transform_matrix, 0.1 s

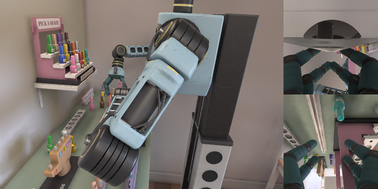R 319 -242 134, 0 53 -85, -100 -1 0, 50, tips 19 -33 131, 19 33 131, -19 34 132, -19 -34 131. L 213 -106 119, -2 -81 -58, 100 -1 -2, 32, tips 19 23 130, 19 -25 131, -19 -5 130, -19 5 130. Base. Camera 127 686 511, 5 -93 -37, -100 -8 6
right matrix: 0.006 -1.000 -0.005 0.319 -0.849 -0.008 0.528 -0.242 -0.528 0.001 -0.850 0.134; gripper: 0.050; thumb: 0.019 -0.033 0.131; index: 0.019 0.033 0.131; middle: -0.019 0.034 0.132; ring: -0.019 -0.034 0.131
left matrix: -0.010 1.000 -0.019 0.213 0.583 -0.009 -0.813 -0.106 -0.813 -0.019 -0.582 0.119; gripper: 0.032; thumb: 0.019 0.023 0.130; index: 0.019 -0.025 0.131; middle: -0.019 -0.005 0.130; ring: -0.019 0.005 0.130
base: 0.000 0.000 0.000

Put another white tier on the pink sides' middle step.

right matrix: 0.006 -1.000 -0.005 0.319 -0.849 -0.008 0.528 -0.245 -0.528 0.001 -0.849 0.134; ring: -0.019 -0.033 0.131
left matrix: -0.010 1.000 -0.019 0.212 0.583 -0.009 -0.813 -0.106 -0.812 -0.019 -0.583 0.113; gripper: 0.017; thumb: 0.019 0.001 0.122; index: 0.019 0.012 0.112; middle: -0.019 0.026 0.108; ring: -0.019 -0.025 0.107
